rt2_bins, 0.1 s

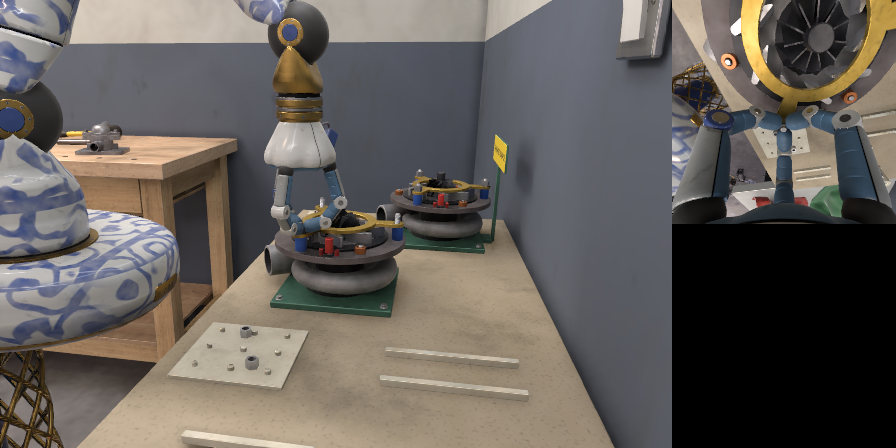R 415 70 111, 0 0 -100, 72 -69 0, 8, tips 0 -11 132, 10 6 132, -11 7 132. Base. Camera 580 -574 317, -17 94 -28, 98 18 1

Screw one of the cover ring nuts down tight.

0 128 128 128 128 128 87 255 128 128 128 128 128 128 128 128 128 128 128 128
